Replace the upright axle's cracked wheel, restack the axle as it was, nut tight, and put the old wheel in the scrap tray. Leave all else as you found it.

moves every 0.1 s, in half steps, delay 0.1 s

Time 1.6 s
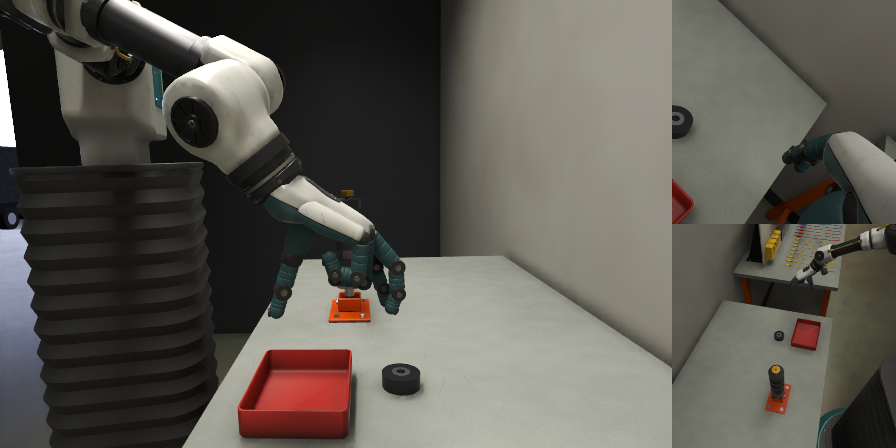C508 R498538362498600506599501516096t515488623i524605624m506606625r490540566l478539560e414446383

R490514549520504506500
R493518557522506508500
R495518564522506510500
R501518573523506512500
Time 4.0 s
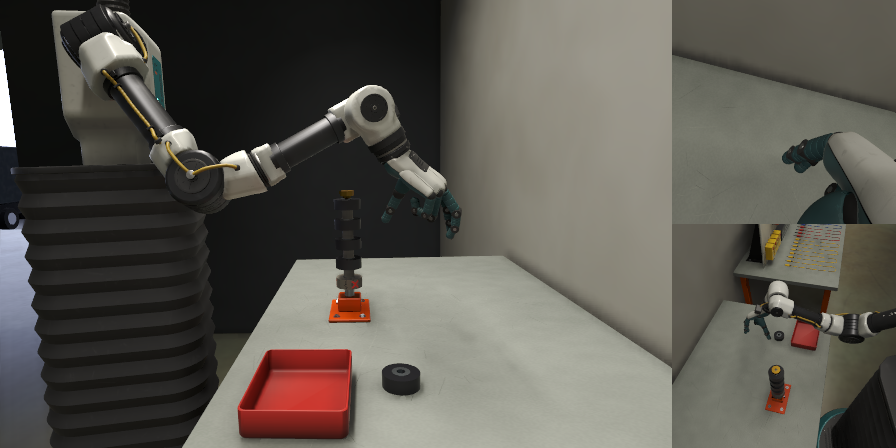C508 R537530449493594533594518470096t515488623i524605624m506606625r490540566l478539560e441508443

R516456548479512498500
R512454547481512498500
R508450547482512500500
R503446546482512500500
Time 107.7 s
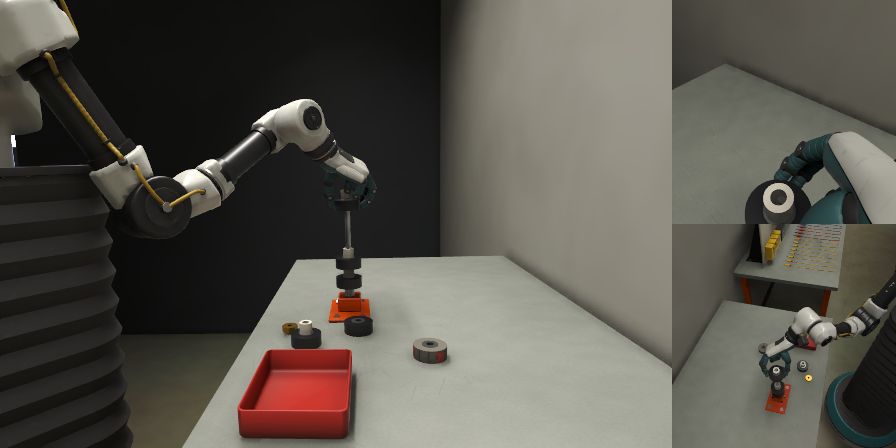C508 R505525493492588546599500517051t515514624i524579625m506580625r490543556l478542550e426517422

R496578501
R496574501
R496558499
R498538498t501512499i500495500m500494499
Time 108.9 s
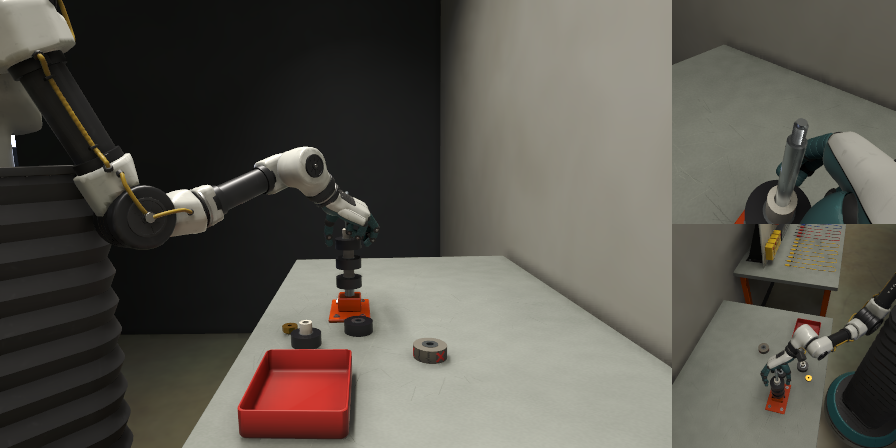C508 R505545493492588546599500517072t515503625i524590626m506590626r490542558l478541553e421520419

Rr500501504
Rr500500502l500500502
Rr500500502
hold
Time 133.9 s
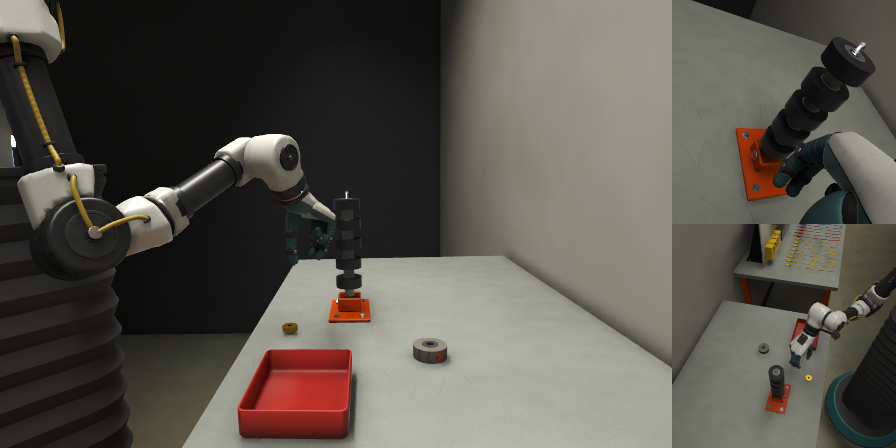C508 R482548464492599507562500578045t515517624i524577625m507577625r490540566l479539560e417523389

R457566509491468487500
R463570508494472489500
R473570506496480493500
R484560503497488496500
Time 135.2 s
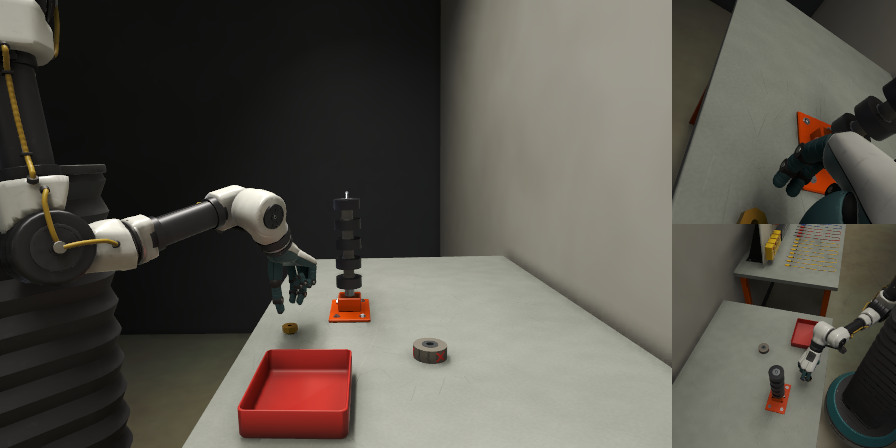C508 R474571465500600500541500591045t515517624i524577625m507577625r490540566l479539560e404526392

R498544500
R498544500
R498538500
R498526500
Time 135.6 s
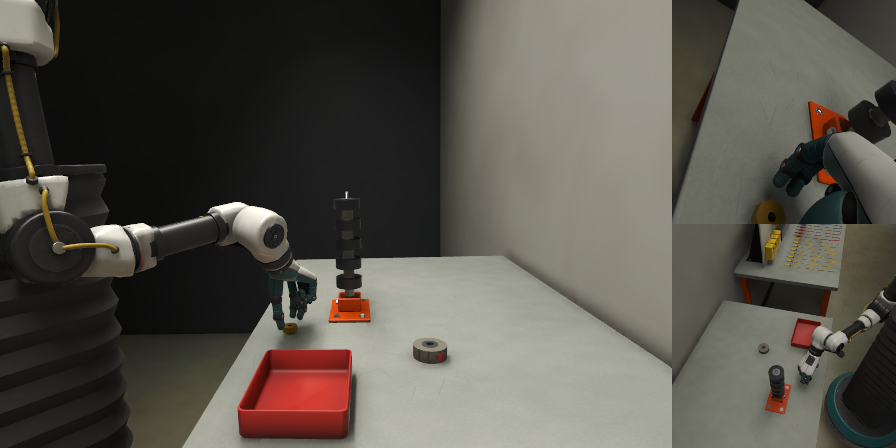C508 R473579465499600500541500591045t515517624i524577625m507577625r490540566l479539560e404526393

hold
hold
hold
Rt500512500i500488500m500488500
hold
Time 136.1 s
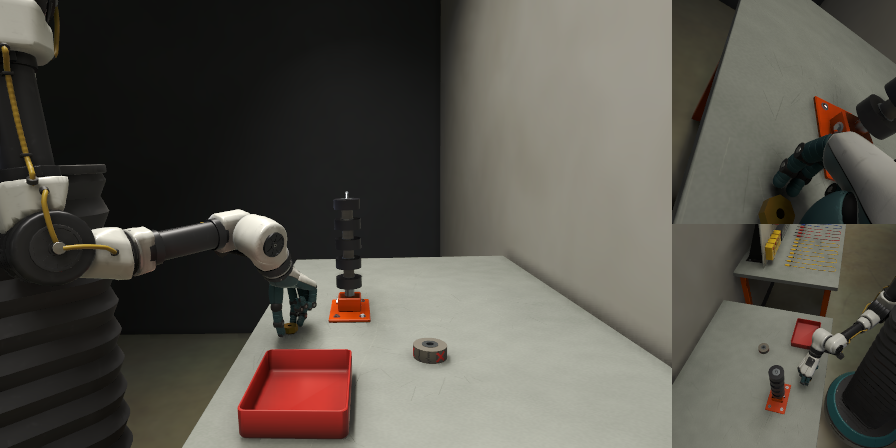C508 R473582465500600500541500591045t515517624i524577625m507577625r490540566l479539560e403526393

Rt500512500i500487500m500487500
Rt500501499i500499499m500499499
Rt500506498i499499499m499498498r500500498l500500498
Rt501512496i499498498m499496497r500500497l501500497
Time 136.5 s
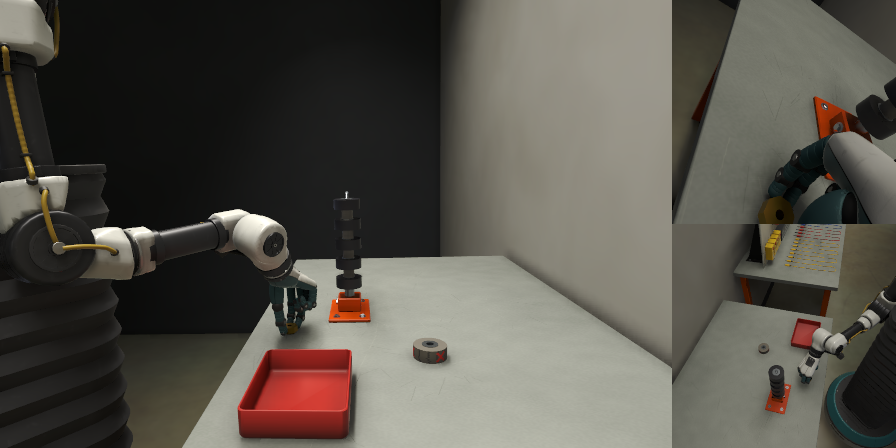C508 R473582465500600500541500591026t515525625i524565626m507567626r490540566l479539560e403526393

Rt501508498i499498499m500497498
Rt500508498i500496499m500495498r500500497l501501497
Rt500507499r500500497
Rm500494499l500500498
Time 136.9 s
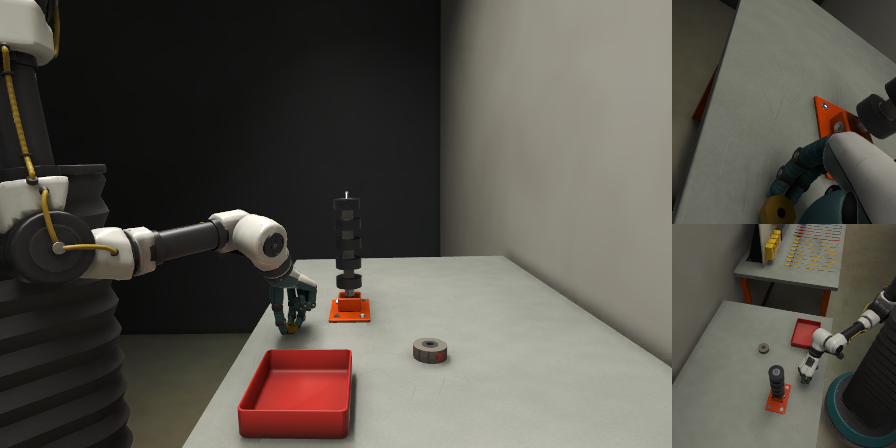C508 R473582464500600500541500591024t516528624i523567625m506568625r490540563l479539557e403526393

Rr500500497l500500498
hold
Rt499509498r500500497l500501498
R500498502
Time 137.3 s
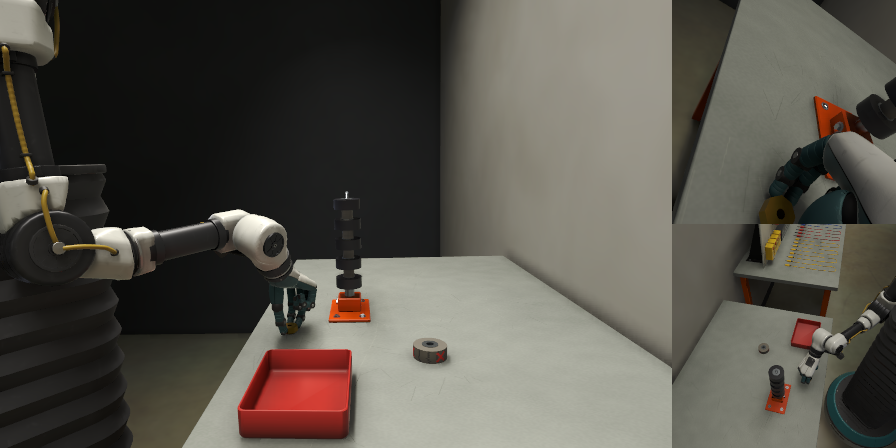C508 R473582464500600500541500591024t516527624i524565625m506567625r491540560l479540554e403526393

R502498502
Rr499501498l500501498
hold
hold
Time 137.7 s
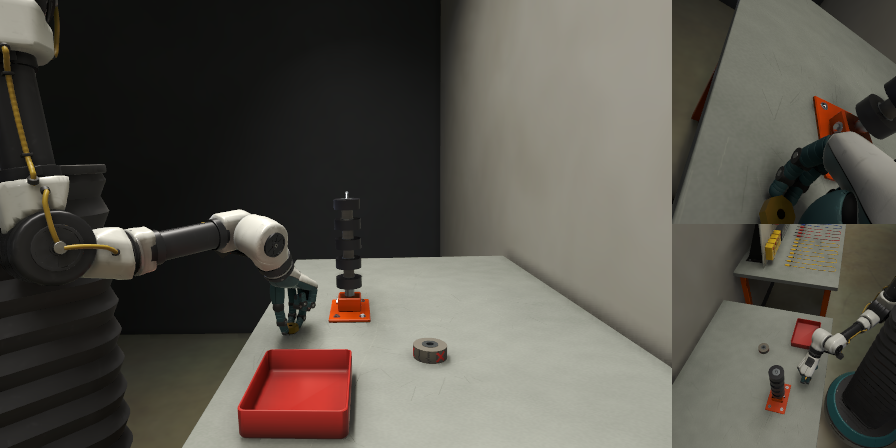C508 R474582465500600500541500591024t515527624i524565625m506567625r490540558l479541552e404526393

R498480500r500502499
R498458500
R500428502
R501406504500498500500
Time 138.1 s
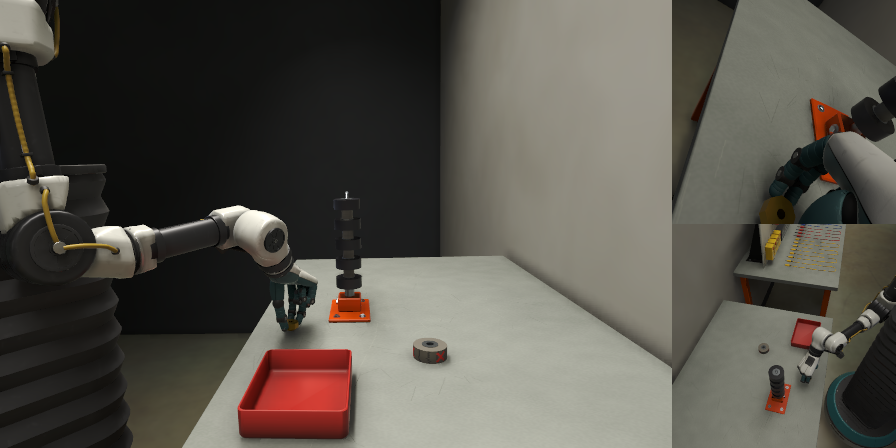C508 R474579464500600500541500591024t515527624i524565625m506567625r490542556l478541551e404526393

R508390511500492500500t500510498m500494498
R516386517500484500500t501511497i499496499
R523384524500478500500t501513496i499495499m500493497
R528386527500474500500
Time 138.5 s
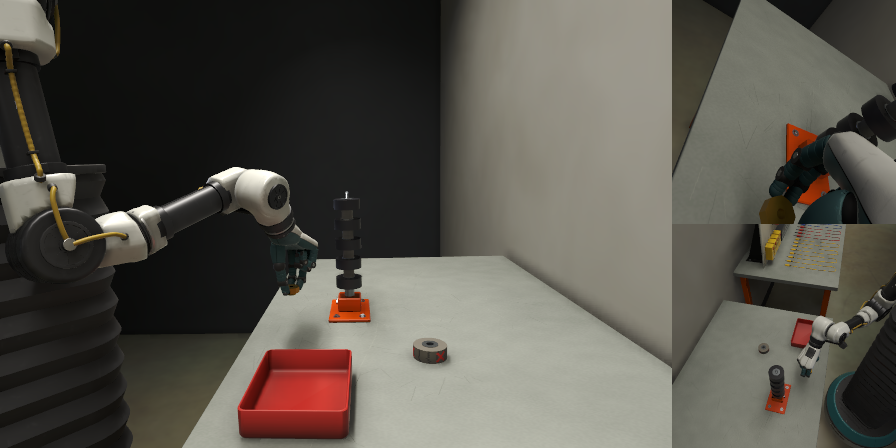C508 R475560466500600500537500593024t515527624i524565625m506567625r490543556l478541551e409525392

R531386530500472500500i499494499m500492497
R531386530500470500500
R528386529500472500500
R530386529500472500500
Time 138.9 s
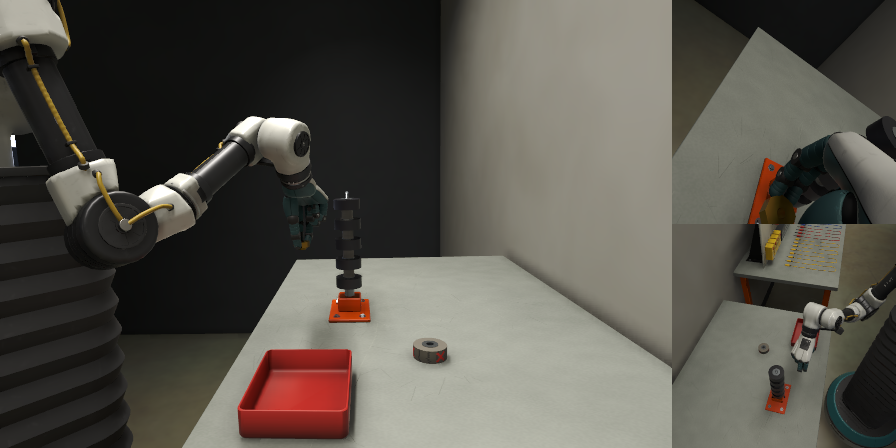C508 R481538471500600500519499598023t515528624i524565625m507567625r490543556l478541551e425521398

R531388530500472502500
R535394534500470500500
R543416542500470500500
R554440552500468500500
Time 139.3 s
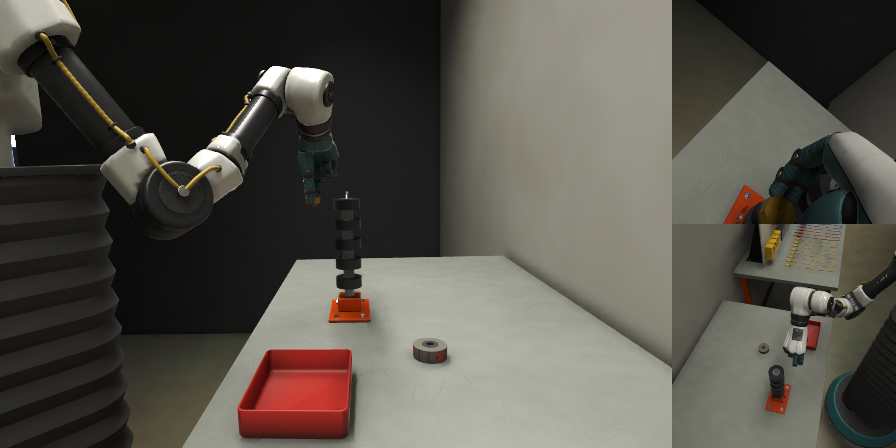C508 R488517477500600500500500600023t515528624i524565625m507567625r490543556l478541551e442512408

R563470561500468500500
R568492562500470500500
R554502552500476500500
R536502536500484498500
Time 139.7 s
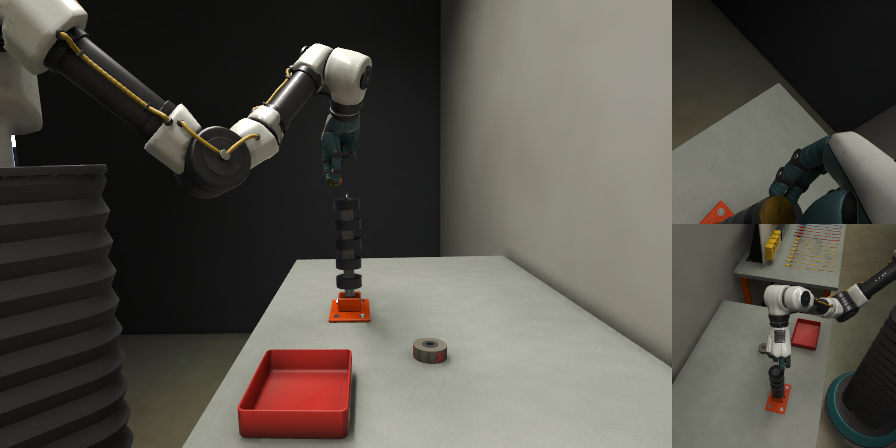C508 R498510487500600500481500598023t515528624i524565625m507567625r490543556l478541551e452498425

R516500517
R503498504502498498500
hold
hold
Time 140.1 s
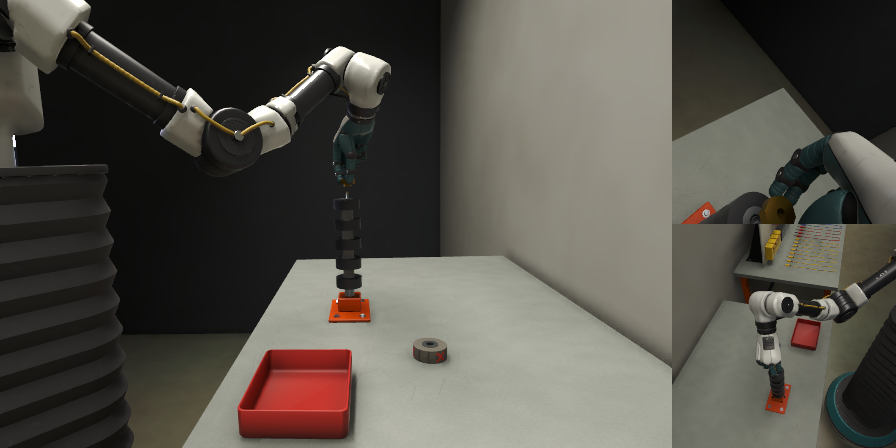C508 R505511493500600500471500596023t515528624i524565625m507567625r490543556l478541551e454492431

R498498500
R496504501
R496512501498500502500
R494518499
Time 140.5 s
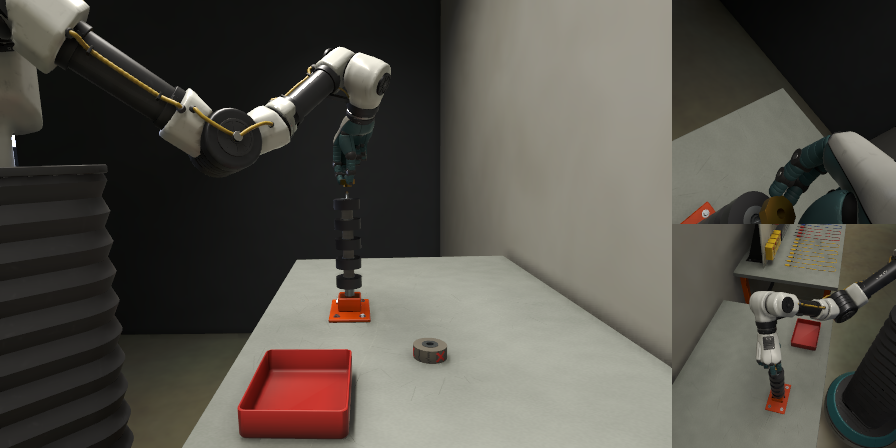C508 R505511493500600500471500596023t515528624i524565625m507567625r490543556l478541551e454493430

R496516499
R496510499
hold
hold
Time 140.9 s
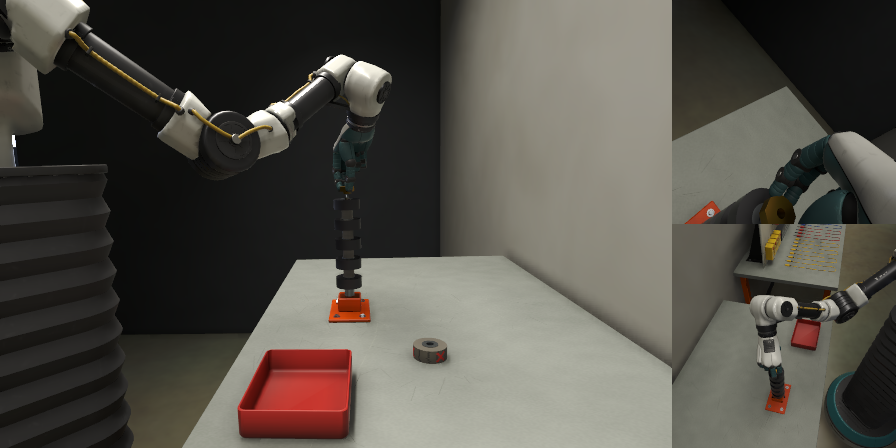C508 R505515493499600500471500596023t515528624i524565625m507567625r490543556l478541551e454494430

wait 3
R496496499
R494496499
hold
Rt499513497
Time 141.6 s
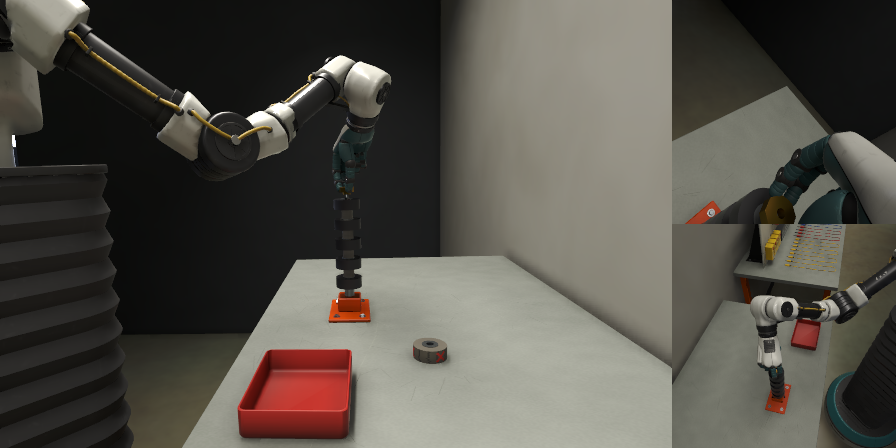C508 R505515493499600500471500596023t515528624i524565625m507567625r490543556l478541551e453494430

hold
hold
R498500500
R498504498500508500500
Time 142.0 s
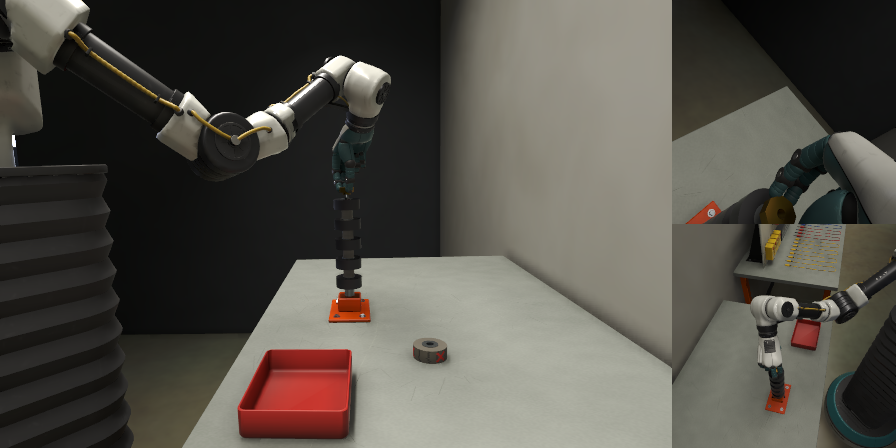C508 R505515493499600500471500596023t514527624i524565625m507567625r490543556l478541551e453494430

R498504498500544500500
R498500498500586498500
R498500500500612498500
R498500500500618498500t502513497
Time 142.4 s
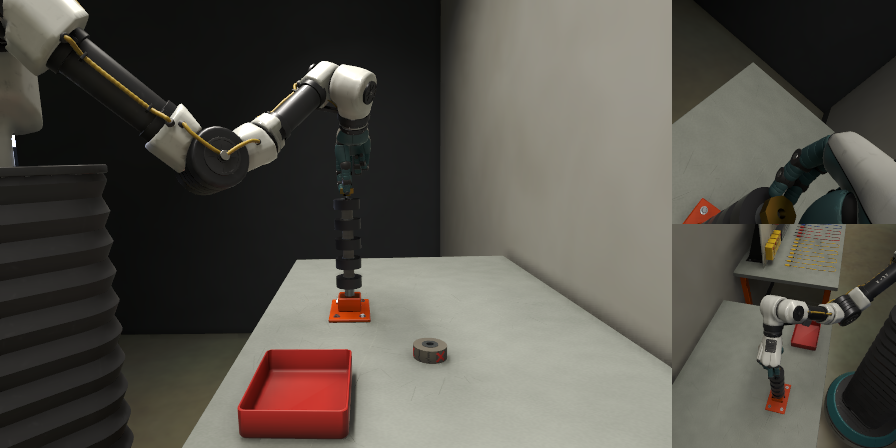C508 R505516493499600500507500600023t514528624i524565625m507567625r490543556l478541551e449500428

R500500500500620498500
R500500498500620498500
R500500498498620498500
R498500498498612498500t500510498i499496499m499494498
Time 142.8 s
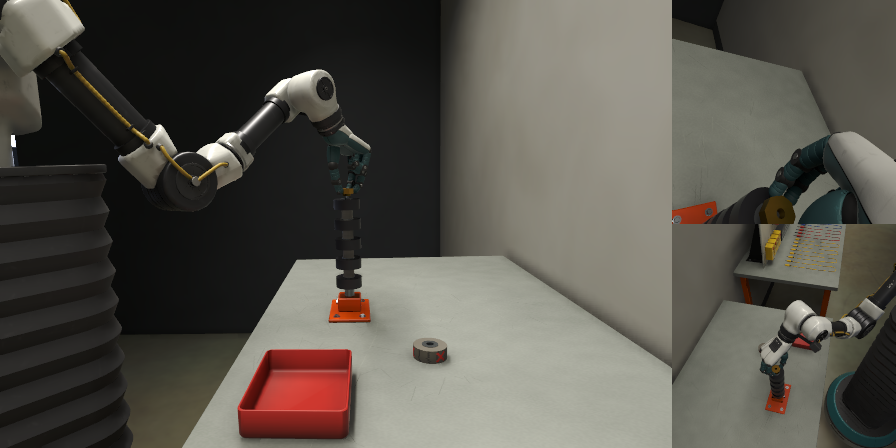C508 R505516493499600501577500564023t515528624i524565625m507567625r490543556l478541551e434507434

R498498498498576498500t500503499i500498499m500498499
Rt500499500i500501500m500501500
Rt500497500i500503500m500503500
Rt500495500i500505500m500505500
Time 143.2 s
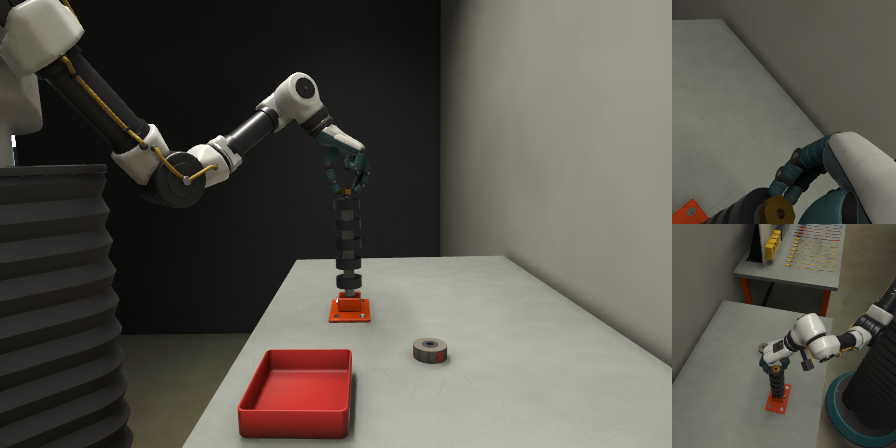C508 R505516493500600501597500526026t516526624i524566625m507568625r490543556l478541551e426506443

Rt499483500i500518500m500516500r500500503l500500503
Rt500474500i499530499m500525500r500499504l500499503
Rt500479500i500523500r500498507l501498506
Ri500511500r500499504l500499504
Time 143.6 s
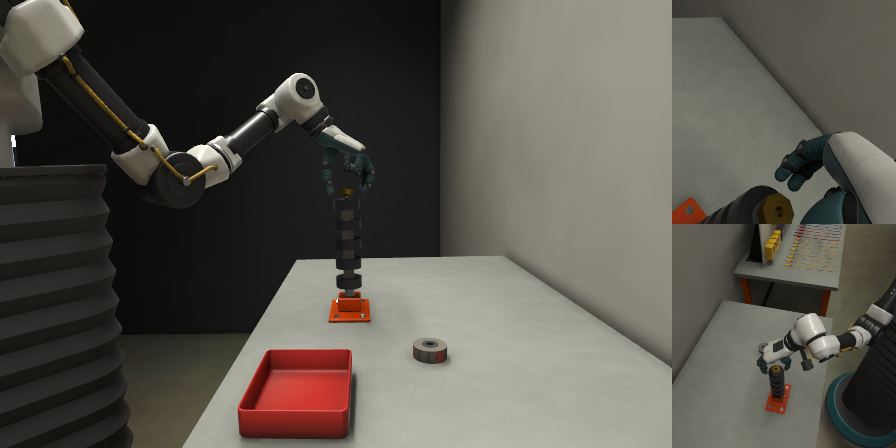C508 R505516493500600500597500526068t515506625i524590625m507588626r490542559l478541554e426506443

Rm500503500r500501504l500500503
R500496500r500500502l500500502
R509494502r500500502
R519494504500502500500
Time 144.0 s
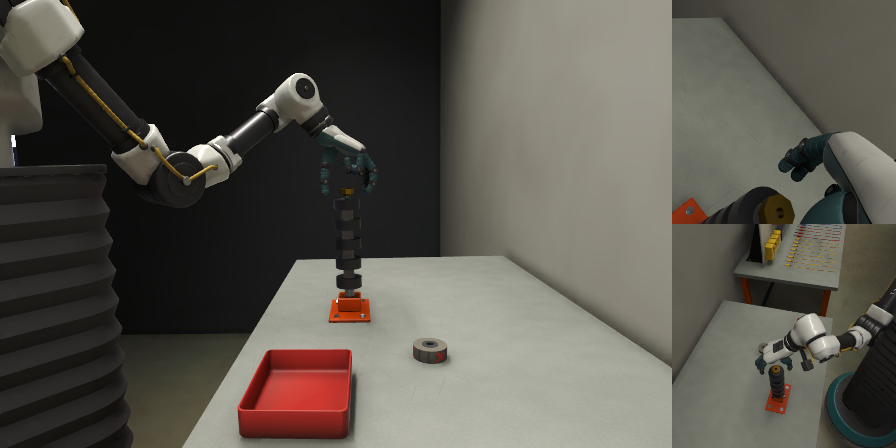C508 R505516493500600500597500526080t515499624i524595626m507595625r490541564l478540558e426506443

R524494505r500499501l500500501
R524494505r500499501
R513494503
Rr500500501
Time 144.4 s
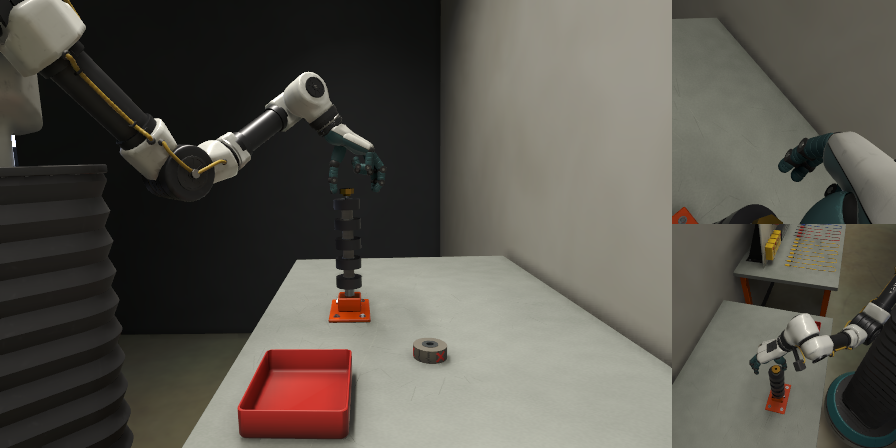C508 R510516494500600500597500525080t515499624i524595626m507594625r490540565l478540559e430503444

hold
Rl501499501
hold
R504496507
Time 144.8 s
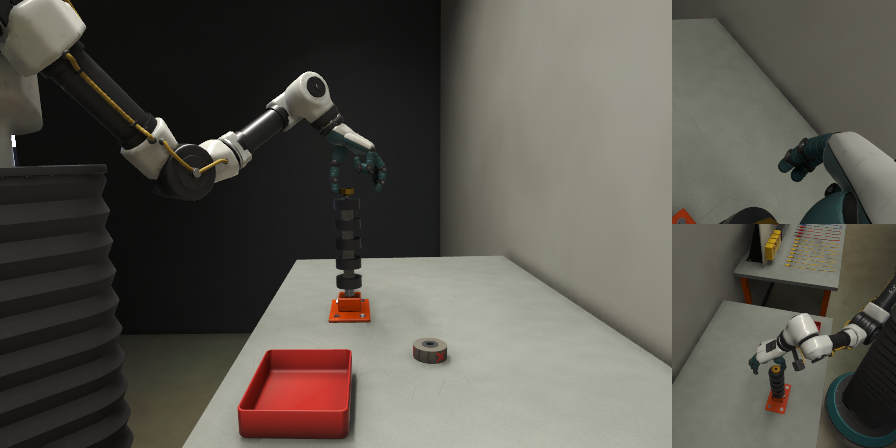C508 R510516494500600500597500525080t515499624i524595626m507594625r490540566l479539560e431503444

R513496522
R520496529
R522498526
R526496517t501506501
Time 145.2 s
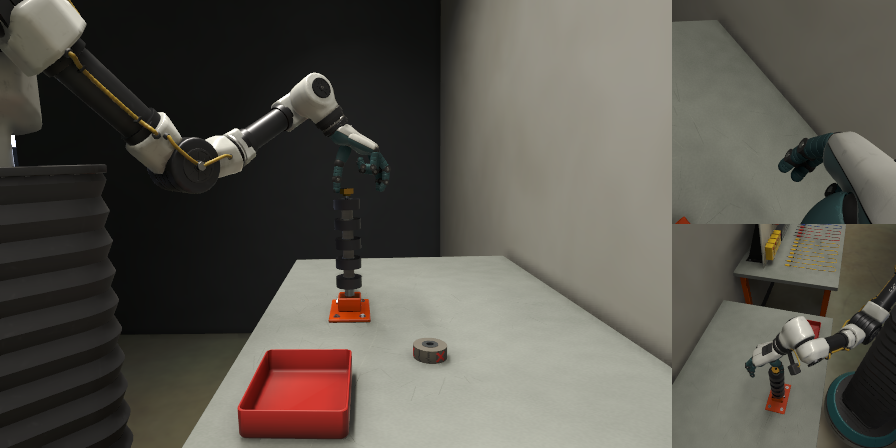C508 R513516498499600500597500525086t514494623i524595626m507594625r490540566l479539560e432500446

R530496506t500508501
R531496492t498509501
R526496478t496509501
R516496470t493508501
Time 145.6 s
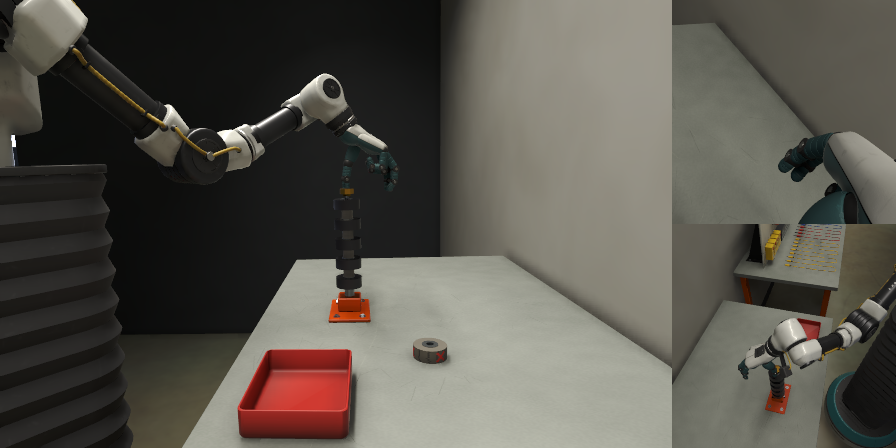C508 R518516500499600500597500525082t522498624i524595626m507594625r490540566l479539560e436497447

R505496464t489505501
R490498463t488500500
R478498470t490496499
R470498482t493492499
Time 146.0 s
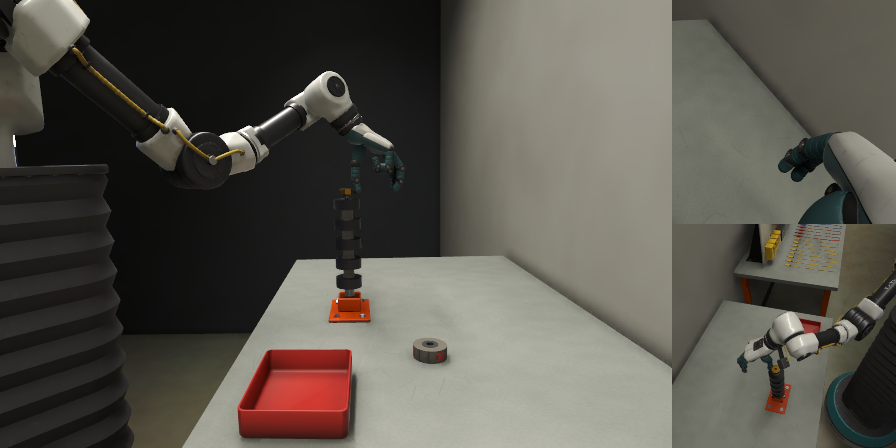C508 R520516494500600501597500525070t514509625i524595626m507594625r490540566l479539560e438499443

R464496495t497491499
R467496507t503494500
R473498518t506496500
R482498524t508497500
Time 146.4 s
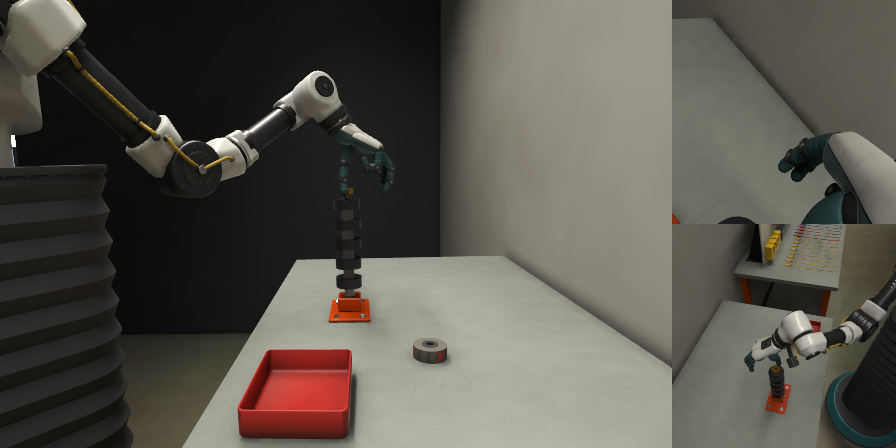C508 R514516493500600500597500525080t508500624i524595626m507594625r490540566l479539560e434502442

R492498532t510498500
R502496532t510501500
R514496528t509505501
R524496518t506507501
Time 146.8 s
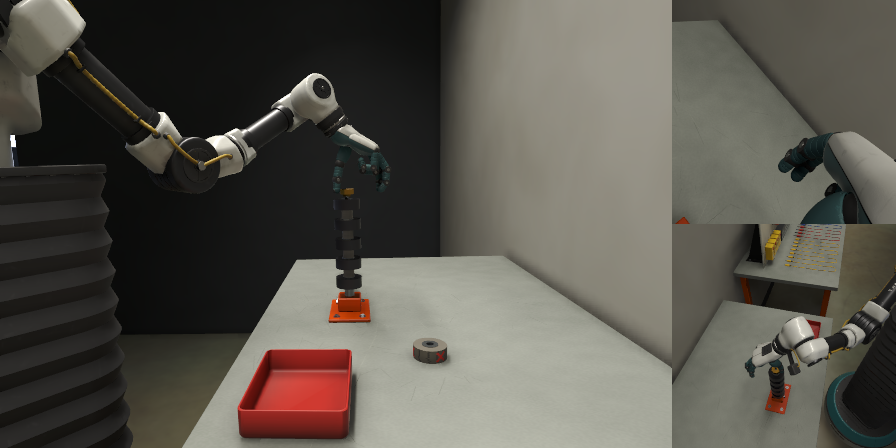C508 R513516498500600500597500525086t516494623i524595626m507594625r490540566l479539560e433500446

R529496504t502507501
R529496490t499505500
R522496479t497504500
R513496473t494503500
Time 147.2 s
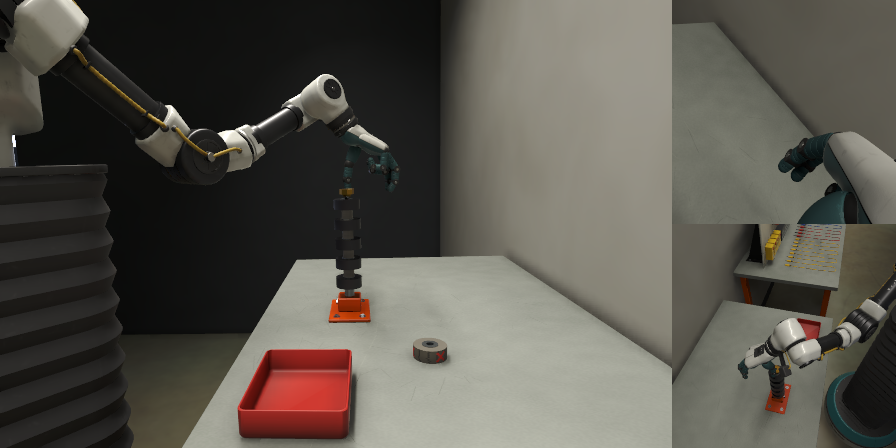C508 R519516500500600500597500525080t524500624i524595626m507594625r490540566l479539560e436497447

R503496467t491502501
R491498465t489498500
R478498470t486494500
R469500480t488490499
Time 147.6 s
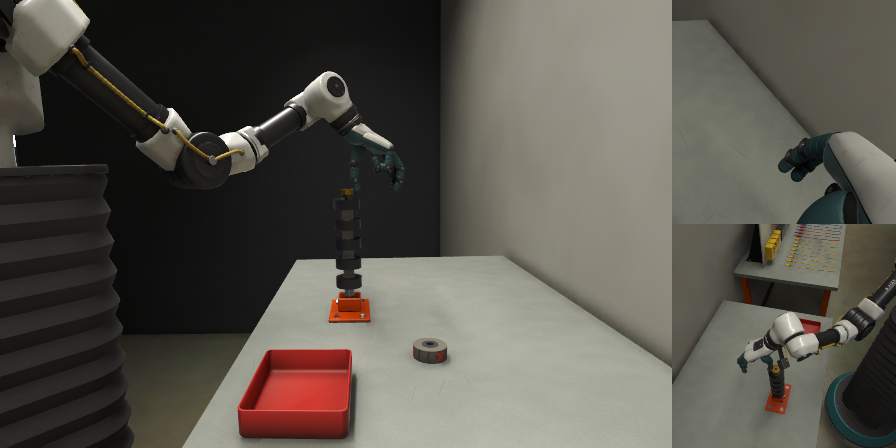C508 R520516494500600501597500524069t520511625i524595626m507594625r490540566l479539560e438499443

R462498493t491486499
R463498508t497487498
R469498521t500492499
R483498526t503495499
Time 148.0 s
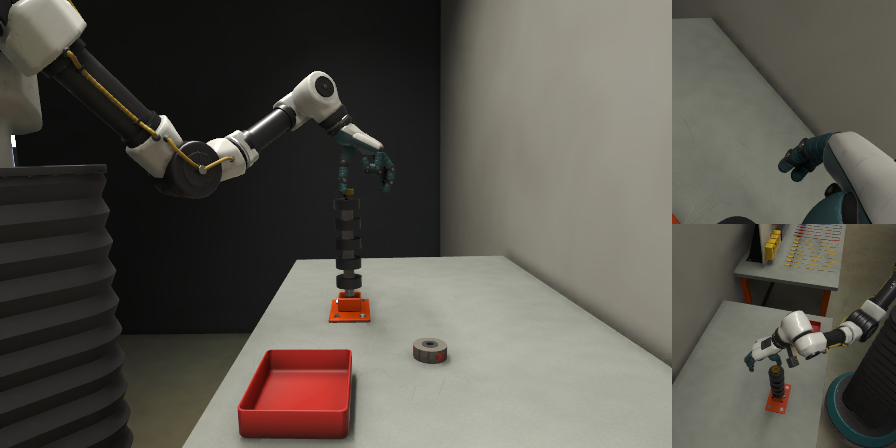C508 R514516493500600501597500525082t508497624i524595626m507594625r490540566l479539560e434502442

R493498528t505501501
R506496527t507505501
R515496522t506507502
R522494516t506509502
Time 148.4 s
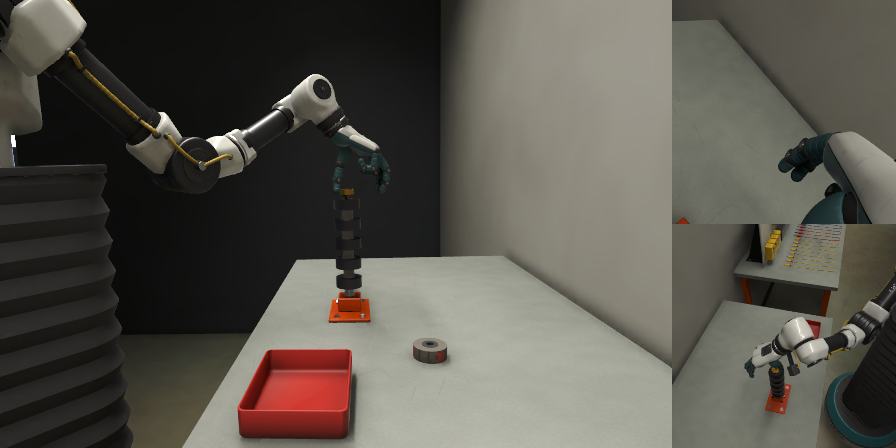C508 R513516498500600500597500525088t513492623i524595626m507594625r490540566l479539560e433500446

R527496505t503511502
R529496494t500512501
R527496480t497511501
R517496472t494509500
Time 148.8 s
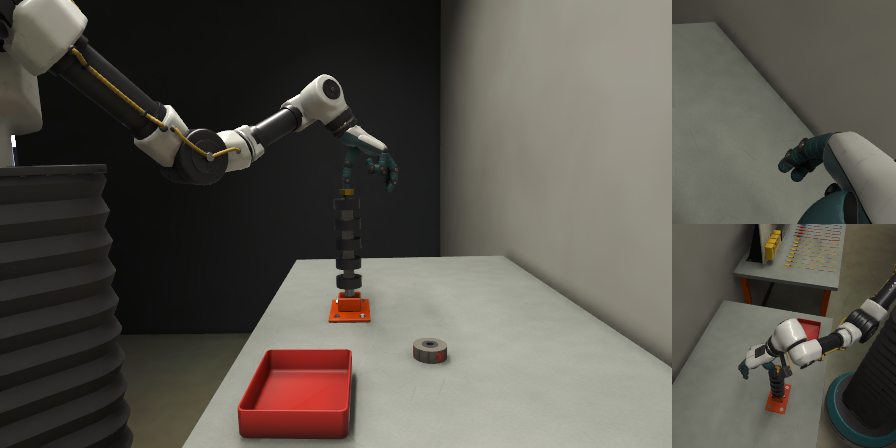C508 R518516500499600500597500525080t522500624i524595626m507594625r490540566l479539560e436497447

R505496464t491504500
R491496465t490500500
R478498472t492495500
R470498484t496493500
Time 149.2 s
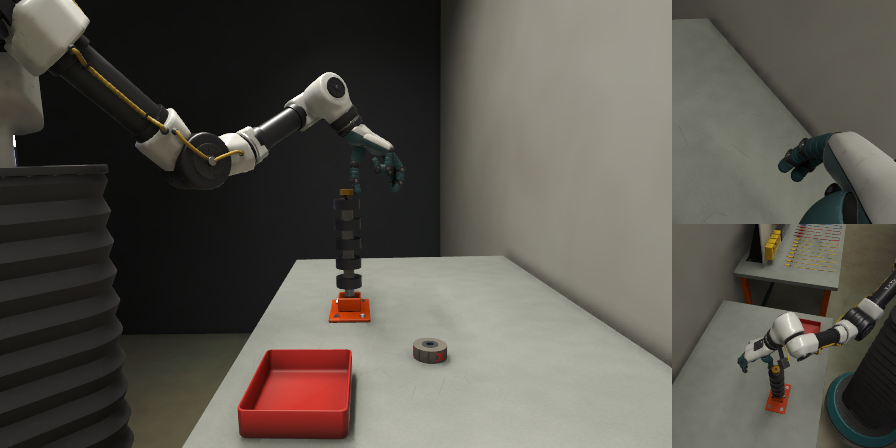C508 R520516494500600500597500525070t514510625i524595626m507594625r490540566l479539560e438499443

R466498495t498490499
R462496506t500491499
R458498517t503491499
R465496517t506492499
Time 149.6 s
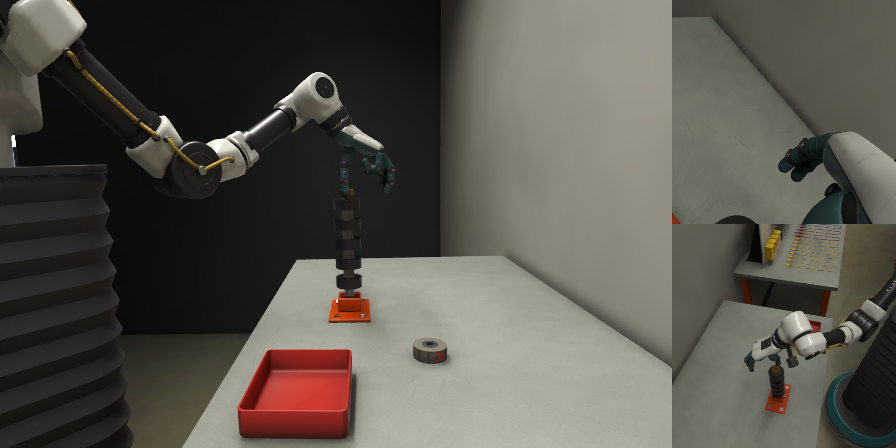C508 R514516493500600500597500525078t508502624i524595626m507594625r490540566l479539560e434503442

R480496510t506496500
R492496502t503501500
hold
hold
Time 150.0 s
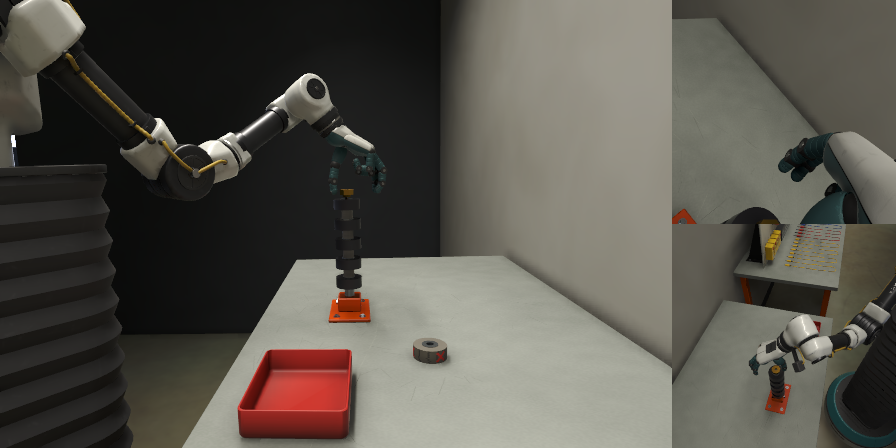C508 R510516495500600500597500525082t515497624i524595626m507594625r490540566l479539560e430503444

R507496513t500501501
R518494527
R522494530
R523496522t501503500
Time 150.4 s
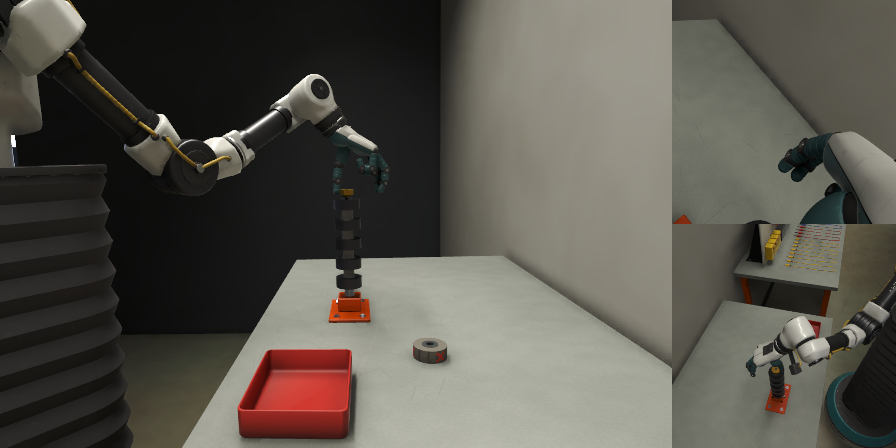C508 R513516498500600500597500525085t514494624i524595626m507594625r490540566l479539560e432501445

R527496511t501507501
R531496500t500510501
R530496486t497511501
R523496475t495510501
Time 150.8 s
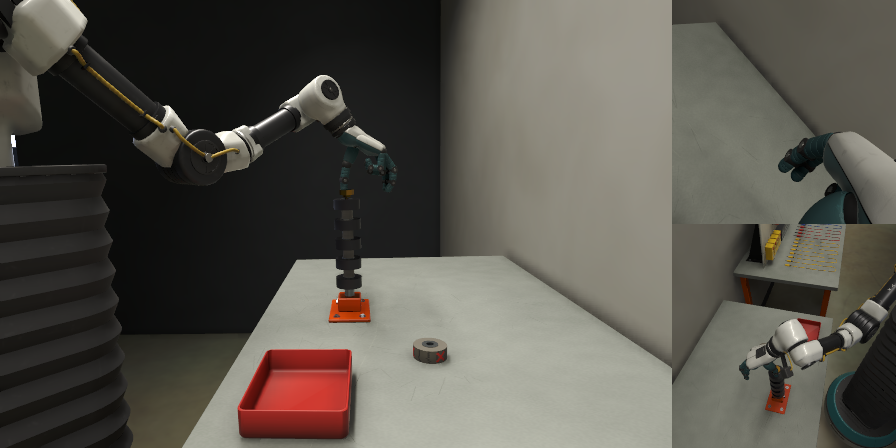C508 R518516500499600500597500525084t521496624i524595626m507594625r490540566l479539560e436497447

R511496465t491507500
R498496462t489503500
R483496467t489498499
R473498477t493494499
